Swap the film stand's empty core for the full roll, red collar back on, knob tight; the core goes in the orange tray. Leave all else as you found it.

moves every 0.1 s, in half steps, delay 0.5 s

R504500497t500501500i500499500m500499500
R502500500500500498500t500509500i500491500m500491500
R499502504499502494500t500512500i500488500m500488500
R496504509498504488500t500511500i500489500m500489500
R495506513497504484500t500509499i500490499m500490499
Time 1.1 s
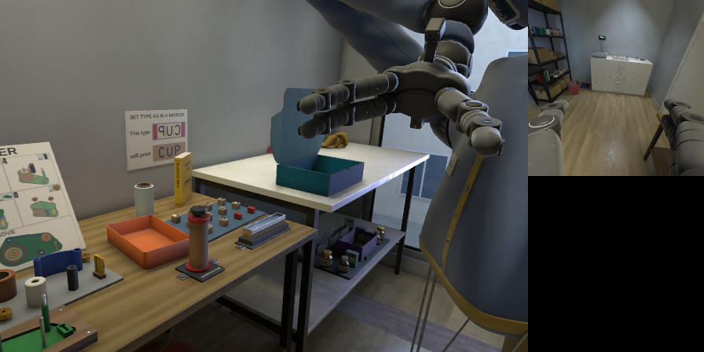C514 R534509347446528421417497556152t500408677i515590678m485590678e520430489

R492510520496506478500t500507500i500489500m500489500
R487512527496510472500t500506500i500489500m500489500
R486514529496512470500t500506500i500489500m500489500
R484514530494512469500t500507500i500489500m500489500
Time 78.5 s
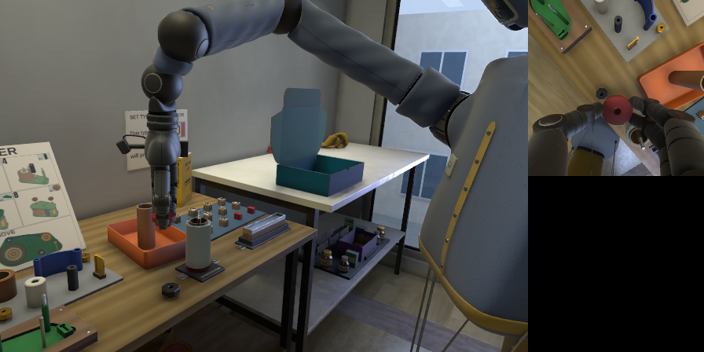C514 R452567431499600500477500597040t500468676i515530678m485531678e510451517

R510510508
R504508501
R502502498502500498500
hold
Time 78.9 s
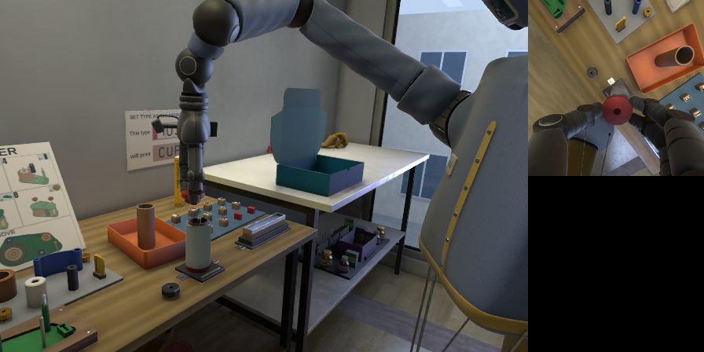C514 R464559444499600500473500596040t500469676i515530678m485531678e520444534

R502496498500500500500
hold
R502500500
R502502498
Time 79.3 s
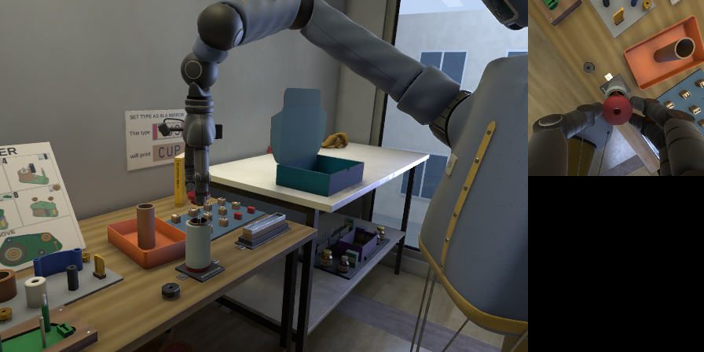C514 R466561447500600500472500596040t500469676i515530678m485531678e521445537

R502508498
R502514498
R502520498
R502524498
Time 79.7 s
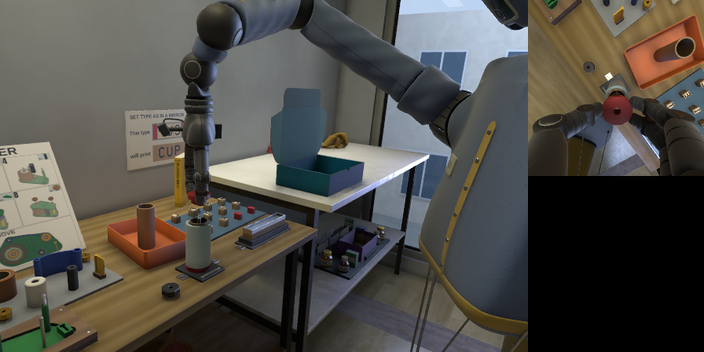C514 R466561447500600500472500596040t500468676i515530678m485531678e521445537

R502528498
R502532498
R502532498
R502526498
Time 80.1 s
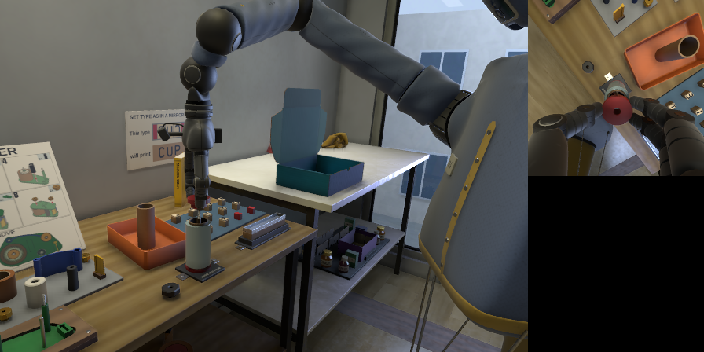C514 R466564447500600500472500596040t500468676i515530678m485531678e520446537

R502518498
R502510498
hold
hold
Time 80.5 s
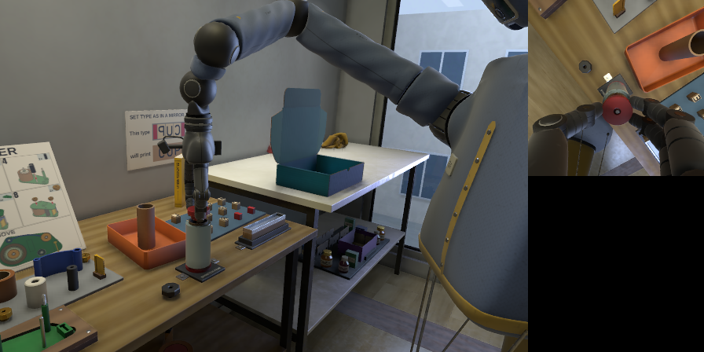C514 R466571447500600500472500596040t500469676i515530678m485531678e517450537

R502498498t500510497i500491498m500491498
R502496498t500499500i500499500m500499500
Rt500499500i500501500m500501500
Rt500498500i500503500m500503500
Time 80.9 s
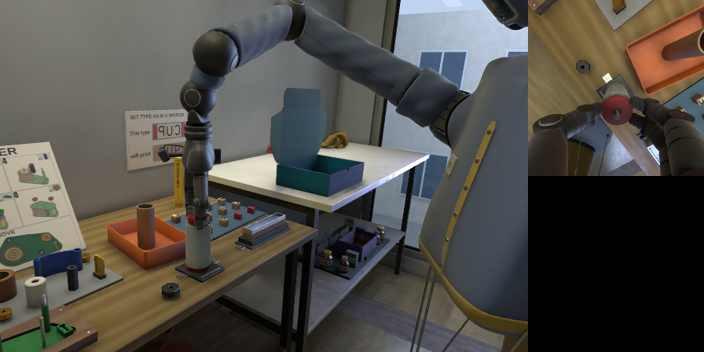C514 R465575447500600500472500596040t500468676i515530678m485531678e516453537

R502496498t500497500i500504500m500504500
Rt500492500i500509500m500508500
R502492498t500491500i500510500m500510500
R502486498t500499500i500502500m500501500
R504472497t500502500e510484500
R501458496
R496446482
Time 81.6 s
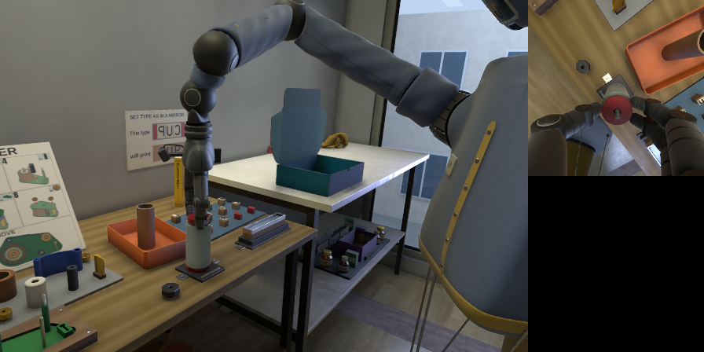C514 R465574447500600500472500596046t500465676i515533678m485534678e516453537

R491444467
R485472448
R480504433500500500500
R476530423
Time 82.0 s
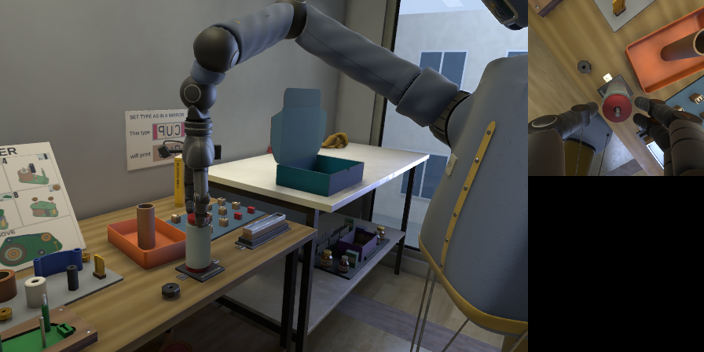C514 R466572446500600500472500596056t500460676i515539678m485539678e517450537

R476546423
R480566431e458540435
R484582442
R491588463
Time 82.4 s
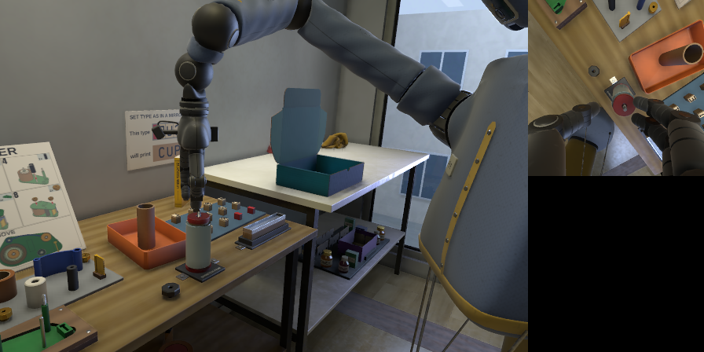C514 R464562440500600500472500596053t500462676i515537678m485537678e517446530

R497588484
R501574494
R502554498
R502530498
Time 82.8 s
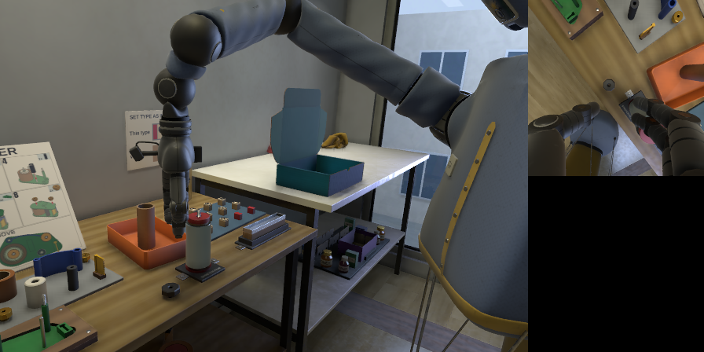C514 R458573424501600500472500596053t500462676i515537678m485537678e508452515

R502514500
hold
R502498500
hold
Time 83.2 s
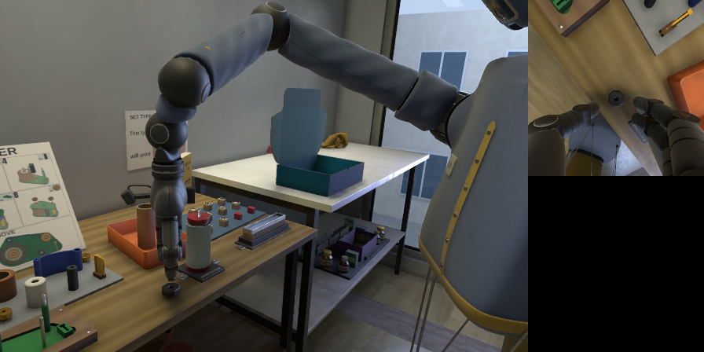C514 R456591419501600500472500596053t500462676i515537678m485537678e502464509

R502498498
hold
hold
hold
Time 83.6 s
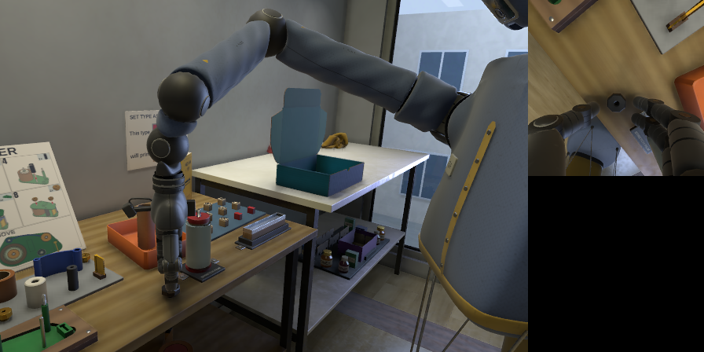C514 R457596419500600500472500596053t500462676i515537678m485537678e500467510

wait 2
R502504500
R502512498
R502526498
R502536498t500503500i500496500m500496500
R502530498500498502500t500504500i500495500m500495500
R502514498t500504500i500495500m500495500
R502504500t500504500i500495500m500495500
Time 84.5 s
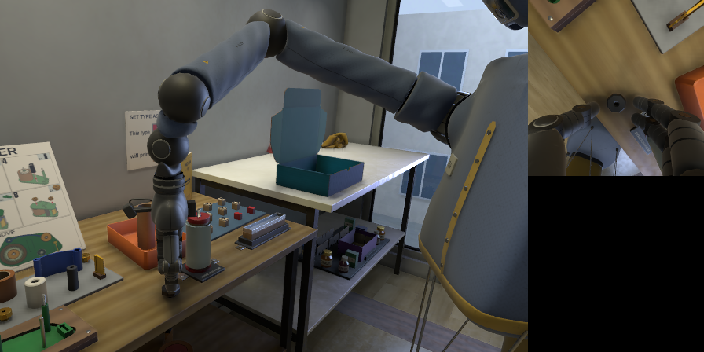C514 R457597419500600500472500596053t500462676i515537678m485537678e500467510

Rt500504500i500495500m500495500
Rt500504500i500495500m500495500
Rt500504500i500495500m500495500
Rt500504500i500495500m500495500
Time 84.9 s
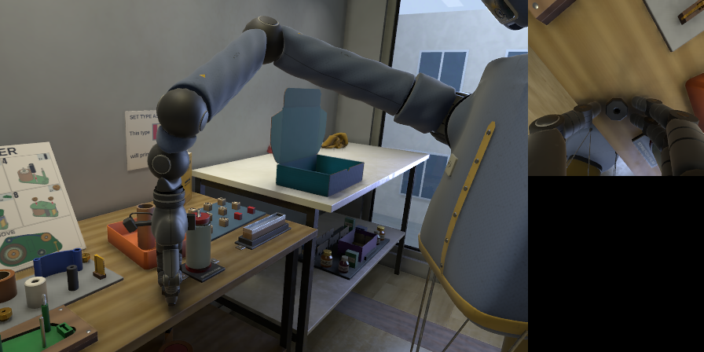C514 R457604419500600500471500596047t500464676i515534678m485534678e499472509

Rt500504500i500495500m500495500
Rt500504500i500495500m500495500
Rt500499500i500495500m500495500
Rt500499500i500499500m500499500
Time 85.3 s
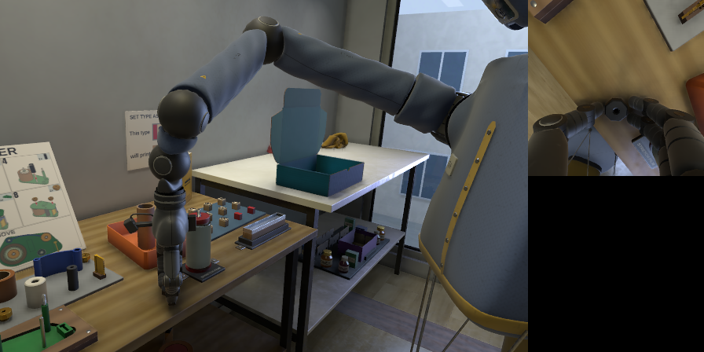C514 R457604419499600500471500596038t500469676i515529678m485529678e498472509

Rt500512496i500491497m500492497
Rt500525491i500483494m500484494
R502494498t500533485i500476490m500477490
R502484498t500531486m500477491
R502460498i500475490m500476490
R502436500t500529487
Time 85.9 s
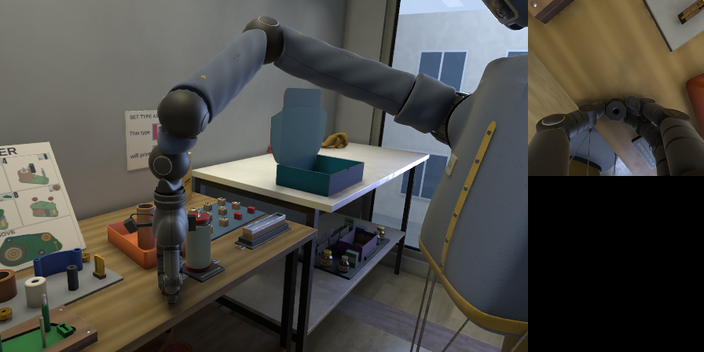C514 R457604419499600500471500596031t500471677i515524678m485524678e498472509

R506416509500498500500e522448510
R508404519502496498500
R513400532502492498500
R517406545500490500500
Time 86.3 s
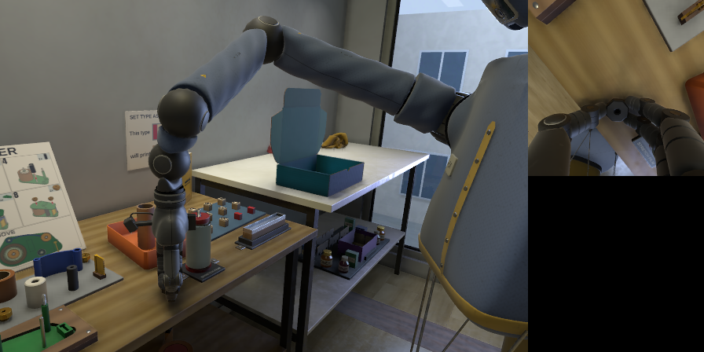C514 R457603419499600500471500596025t500475675i515524678m485523677e499471509

R522414559500486500500
R524426569500484498500
R524440571502484498500
R524456567502484498500
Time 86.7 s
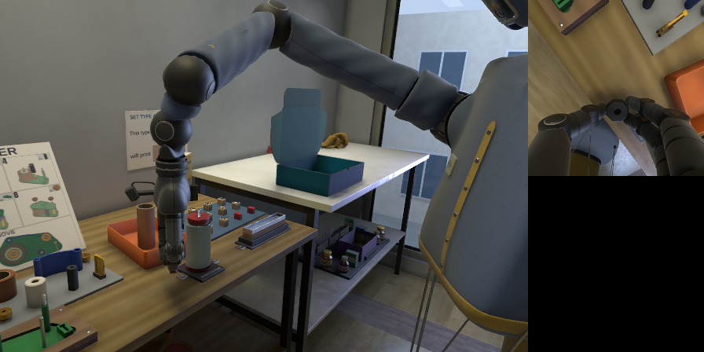C514 R457586421499600500470500595025t500475675i515524678m485523677e504460512

R519478551502488498500e529482541
R513496534502492500500
R507506515
R503506504
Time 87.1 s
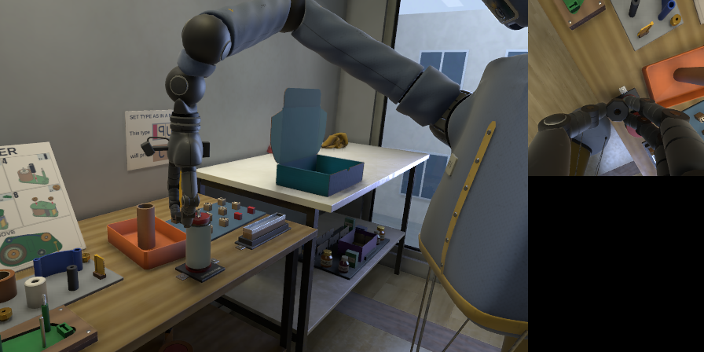C514 R462567434499600499460500592025t500475675i515524678m485523677e514448526

hold
hold
R502498498
hold
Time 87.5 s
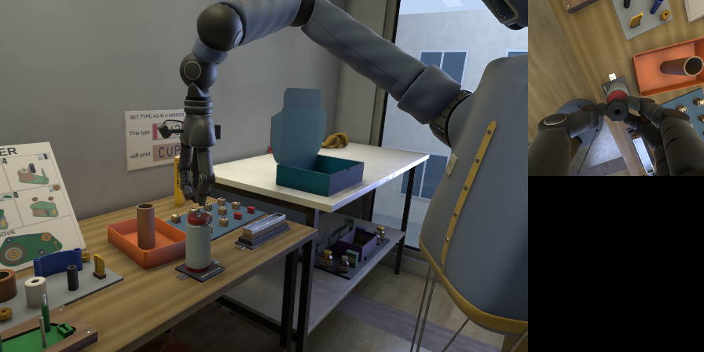C514 R466562446499600500452500588025t500475675i515524678m485523677e521443535

R502498498500498500500
hold
R502500500500496500500
R502504498500492500500
R502506498500486500500
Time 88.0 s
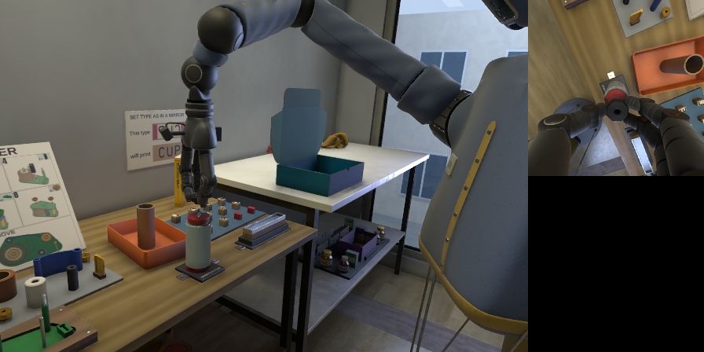C514 R466563447500600500452500587025t500475675i515524678m485523677e521443536

R504508497500476500500
R504510497500470500500
R502508498500468500500
R502506498500468500500
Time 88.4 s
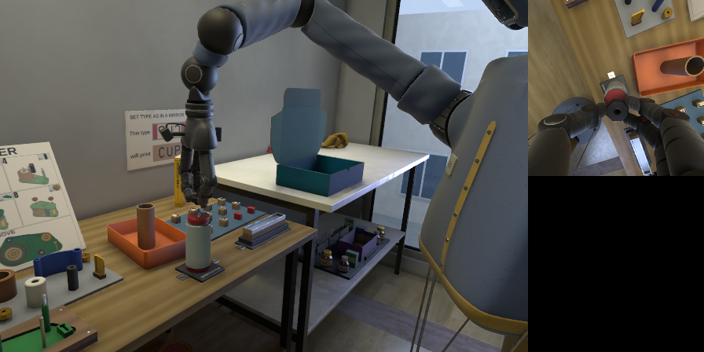C514 R466563447500600500449500586025t500475675i515524678m485523677e521443536

R504504497500472500500
R504504497500480500500
R502504498500488500500
R502500498500494500500
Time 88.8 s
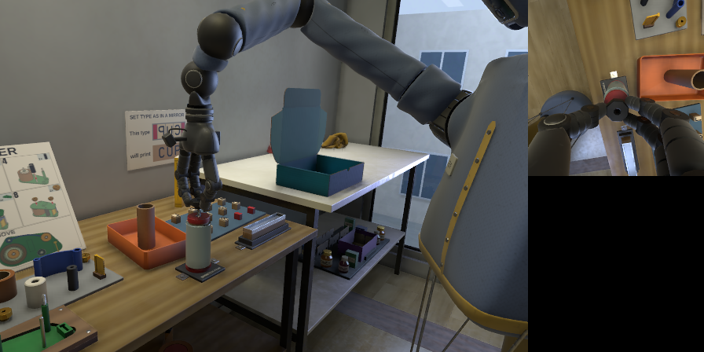C514 R466566447500600500434500575025t500475675i515524678m485523677e521444535

hold
hold
R502498498500498500500
R502498498500496500500
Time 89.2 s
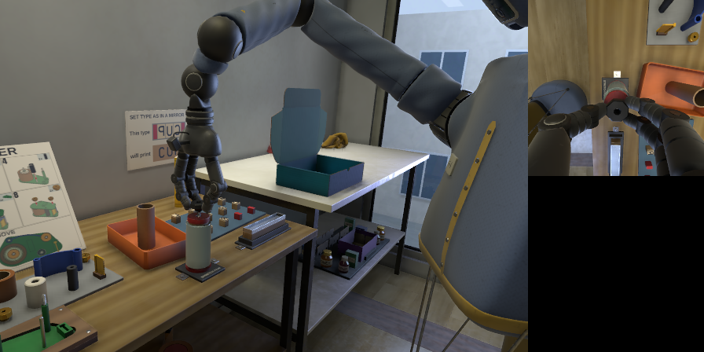C514 R466567447500600500421500561025t500475675i515524678m485523677e521443535

R502500498500490502500
R502504498500484502500
R502506498500476500500
R502508498500472500500e499498494
R502506498500474500500e501496494
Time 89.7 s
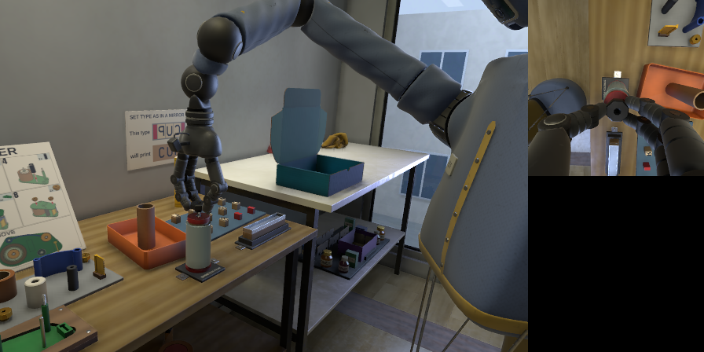C514 R466567447500600500420500559025t500475675i515524678m485523677e521443535

R501504496500480500500
R501504496500488500500
R501504496500496500500
R501504496498520498500
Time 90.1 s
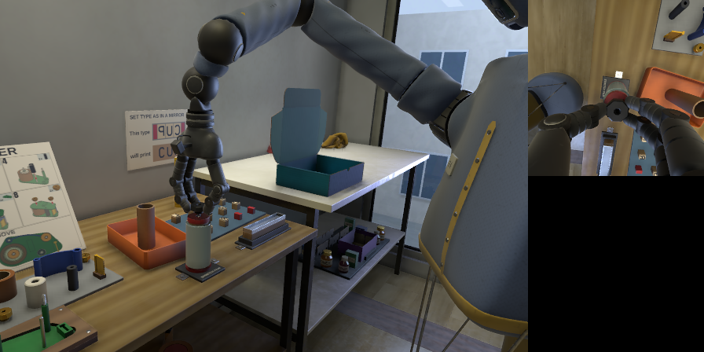C514 R466569447500600500413500549025t500475675i515524678m485523677e521443534

R501504496498546498500
R501504494500570500500
R501504494500588500500
R500504492500594498500e486530509
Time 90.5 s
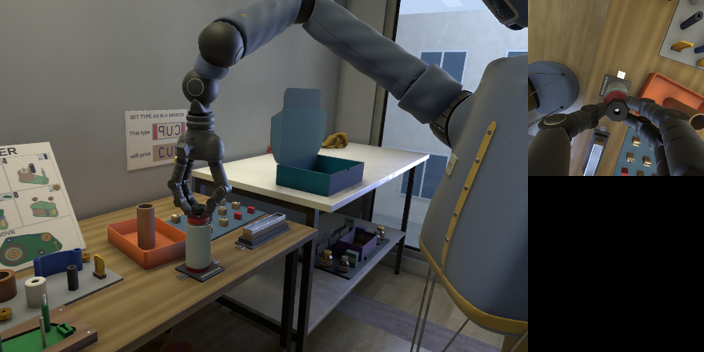C514 R466569447499600501407499536025t500475675i515523677m485522677e521441533

R501504494500596498500
R499504494500596500500
R499504494500596500500
R499504494500596500500e486530511
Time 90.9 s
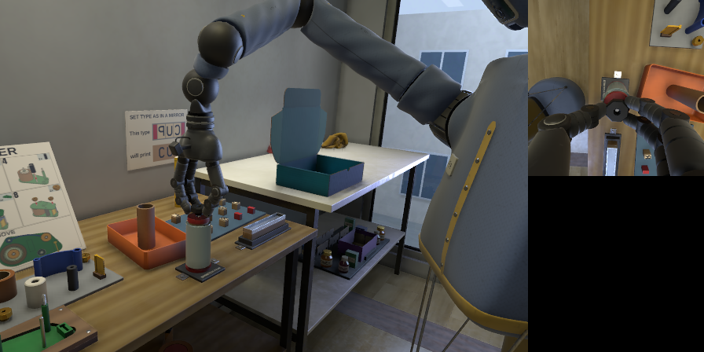C514 R466569447499600500423499564025t500475675i515523677m485522677e520444535

R499504494500596500500
R497504496498596500500
R497502496498596500500e491532514
R498502498500596500500
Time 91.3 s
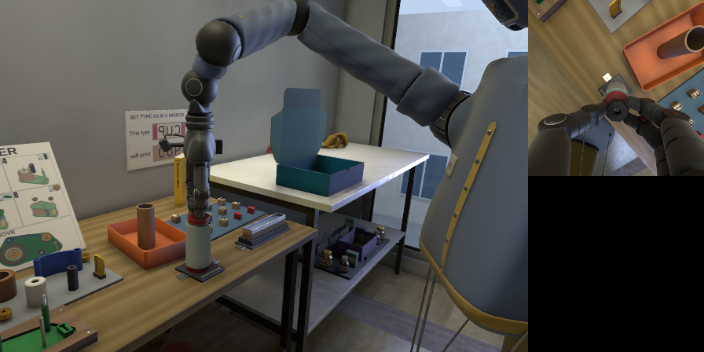C514 R466569447500600500485500599025t500476675i515523677m485523677e517450537

R498502498500598500500
R498502498500598500500e493526514
R500502498500596502500
R500502500500596502500
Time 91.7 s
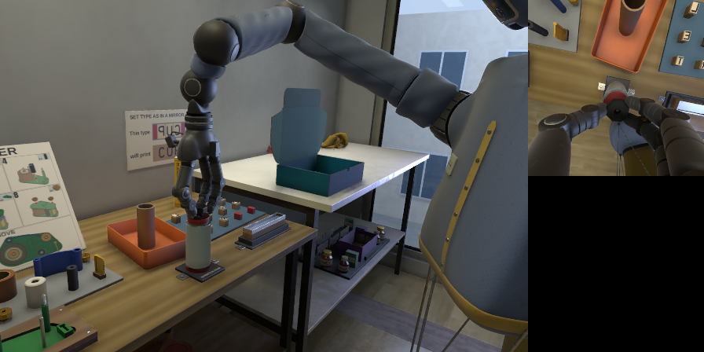C514 R465569447500600500554500584025t500476675i515524677m485523677e515455539

R500502500500596500500
R500502500500594500500e501502504
R502502500500590502500e508482498
R502502500500590502500
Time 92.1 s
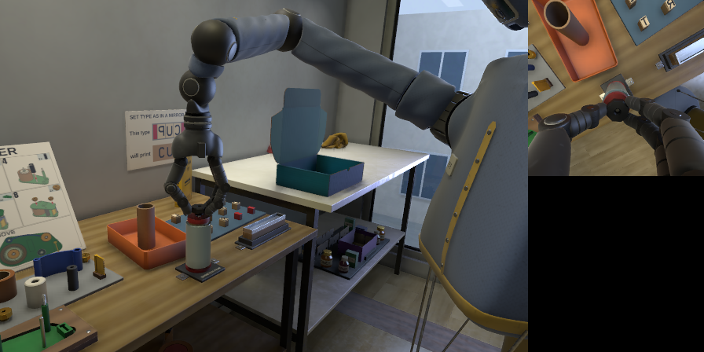C514 R465569447501600500596499526025t500476675i515524677m485523677e514460541

R502502502500594500500e496520509
R502502502500596500500e497510505
R504502499502594500500e504488497
R504502499502590500500e504490497
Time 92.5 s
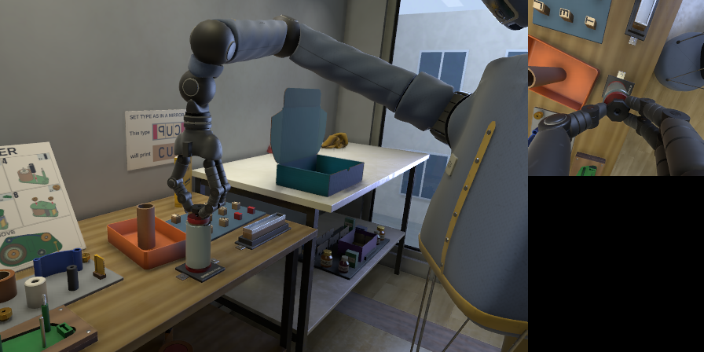C514 R465570448500600500590499456025t500476675i515524677m485523677e513463542

R506502499500590500500
R506502499500594500500
R506500499502596500500e496508501
R505500497502592500500e504482491
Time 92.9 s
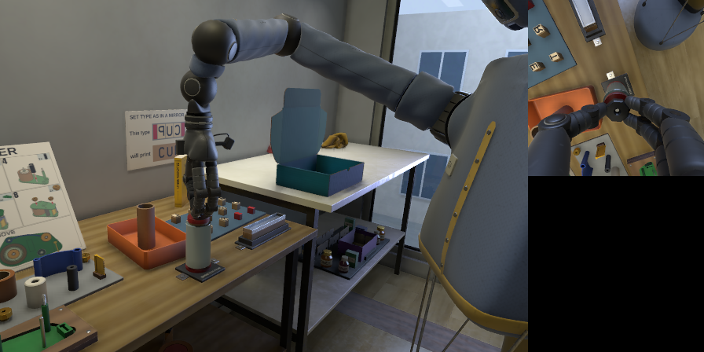C514 R465570448500600500541500409025t500476675i515524677m485523677e513463543

R505502497502590500500
R505500497500592500500e495516503
R505500495500594500500
R507500494500586498500e497500496
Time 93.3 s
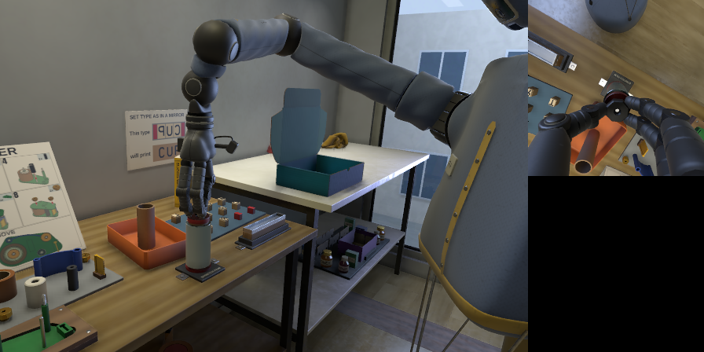C514 R466570448500600499473499404025t500476675i515523677m485523677e513464544

R505500495500574498500e511460484
R505500495502550500500e514454481
R505500497502522500500
hold
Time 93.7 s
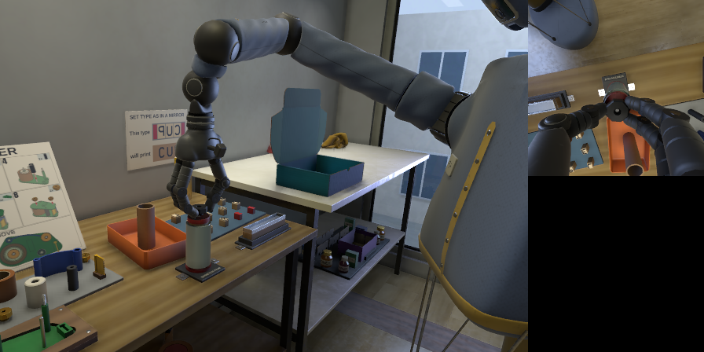C514 R466570448499600500417499444025t500476675i515523677m485523677e514463543

R505500497500502498500
hold
hold
Rt500515495i500487496m500487496
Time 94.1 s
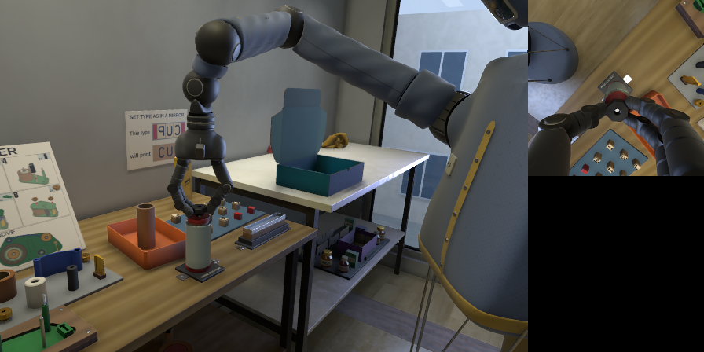C514 R466570447499600500400499493025t500476675i515524677m485523677e515457541

R504498497500500500500t500501500i500499500m500499500
Rt500498500i500501500m500501500
R504498497500494498500t500497500i500502500m500502500
R504498497500474498500t500497500i500503500m500503500e502494498
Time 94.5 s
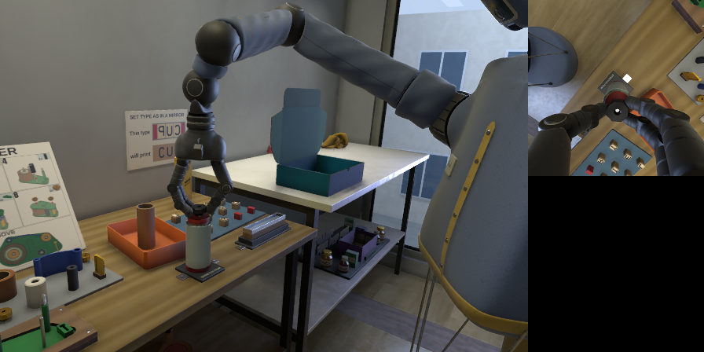C514 R466570447500600500400500496025t500476675i515524677m485523677e516456541

R502496500500450500500t500494500i500506500m500506500
R502496500500426500500i500507500m500508500
R500498500500412500500t500495500i500506500m500508500e507482493
R500498502500406500500i500503500m500504500
R500496500500406500500t500498501m500501501e508478490
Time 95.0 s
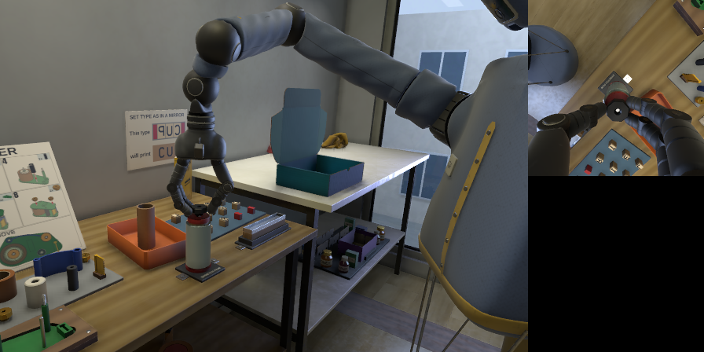C514 R466569447500600500400500491031t500473676i515526678m485526677e516456541

R498498500500406500500
R498498498500406500500i500499500m500499500e508478488
R500498500500406500500m500499500
R500496498500406502500
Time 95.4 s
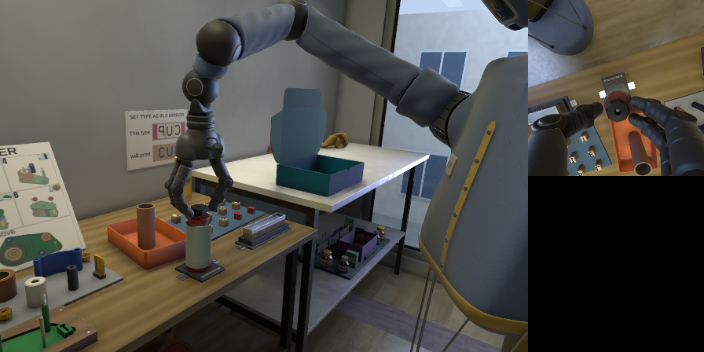C514 R466569448500600500422500438044t500467676i515533678m485533678e517452539

R498496498500406502500e509476486
R499498496500406500500
R499496496500406500500e509476482
R499498496500404500500
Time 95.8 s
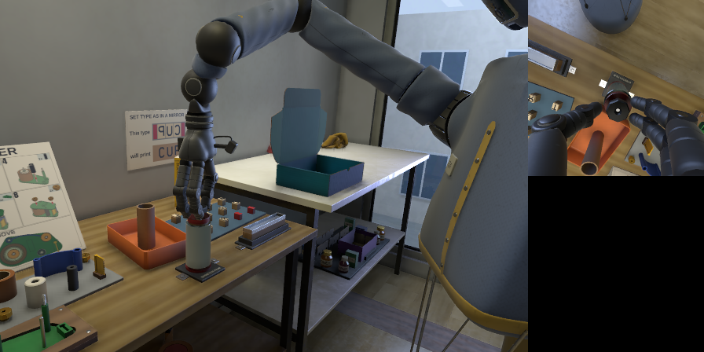C514 R466569448500600500483500401045t500465677i515533678m485533678e519446537

R499498496500402500500e510476480
R499496496500402500500
R501496496500402500500e510474478
R503498495500402500500
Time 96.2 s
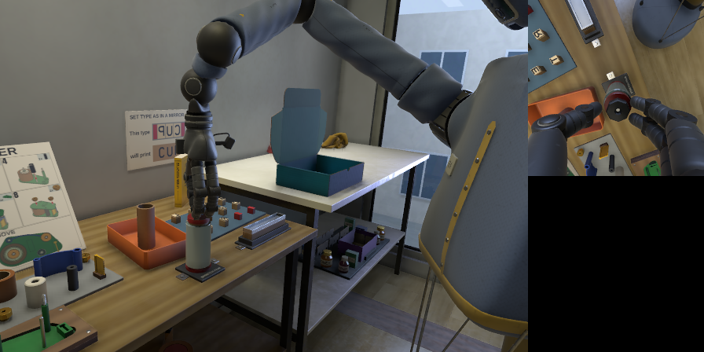C514 R465569448500600500553500415045t500465677i515533678m485533678e521441533

R503498495500402500500e512476477
R503496495498402500500
R503496495498402500500e513474475
R503496495500400502500
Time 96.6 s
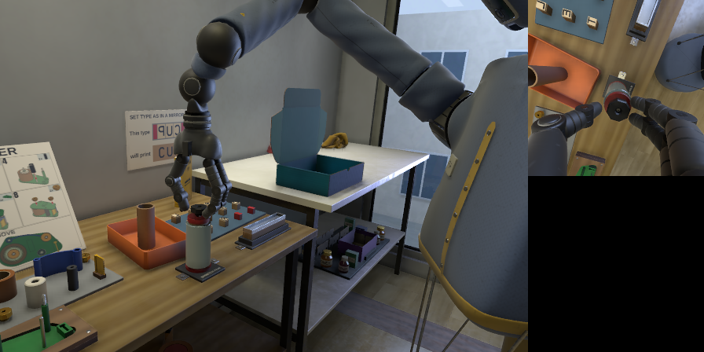C514 R465569447500600500597500474045t500465677i515533678m485533678e524435528

R503496495500400502500
R504498497500402500500e513478473
R504498499500402500500
R506498499500402500500e514476469
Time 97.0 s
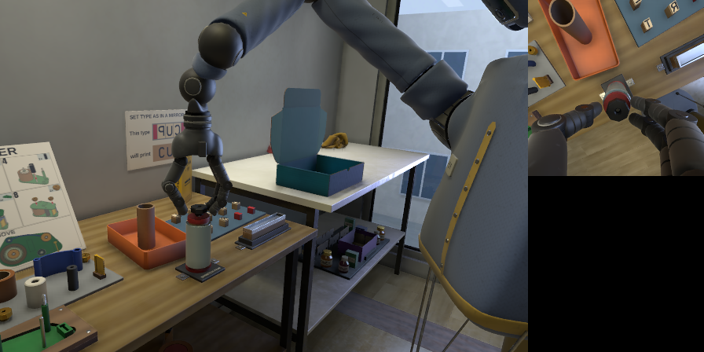C514 R465569447500600500588500548045t500465677i515533678m485533678e527429523

R506496499500402500500
R504496499500402500500
R502496500500406500500t500505500i500496500m500495500
R504498499500420500500e495506507
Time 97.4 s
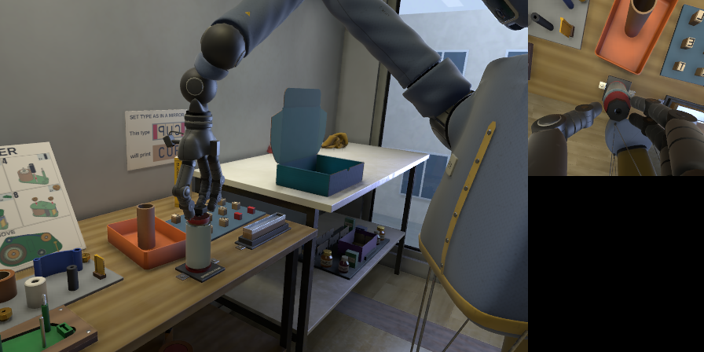C514 R465569446500600500530500595045t500465677i515533678m485533678e531422516

R504498499500440500500t500505500i500496500m500495500e487518525
R500500502500468500500t500505500i500496500m500495500
R502498498t500505500i500496500m500495500
Rt500505500i500496500m500495500
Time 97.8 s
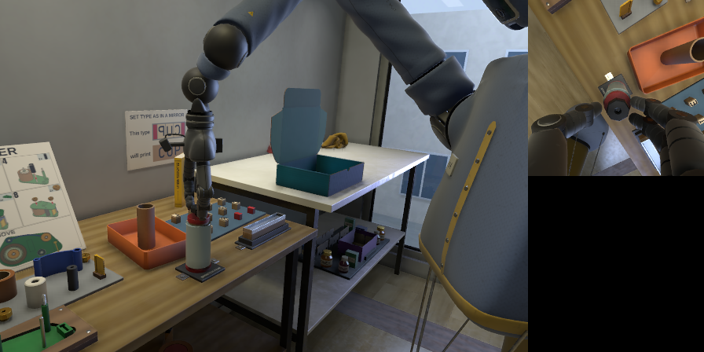C514 R466569446500600500457500590045t500466677i515533678m485533678e535416509

R502498498500508500500t500505500i500501500m500495500
R502498498500532500500t500507498i500494498m500494498
R499498496500558500500t500518492i500485495m500485494
R499498496500580500500t500527487i500477492m500478491
